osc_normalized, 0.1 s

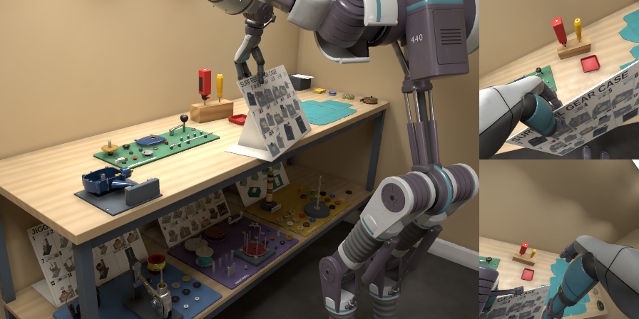R 597 68 567, 0 0 -100, 100 0 0, 119, tips 21 -14 152, 30 130 154, 6 130 155. L 528 198 245, -37 -29 -88, -71 -53 47, 4, tips 22 -48 152, 32 -72 154, 6 -72 154. Base. Camera -923 989 584, 83 -42 -37, -44 -90 3

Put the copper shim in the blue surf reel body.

[0.000, 0.000, 0.000, 0.000, 0.000, 0.000, -1.00, 0.000, 0.000, 0.000, 0.000, 0.000, 0.000, 0.000, 0.000, 0.000, 0.000, 0.000, 0.000, 0.000, 0.000, 0.000, 0.53, 0.000, 0.026, 0.003, -0.003, -0.027, 0.003, 0.000, -0.018, 0.000, 0.000, 0.000, 0.000]
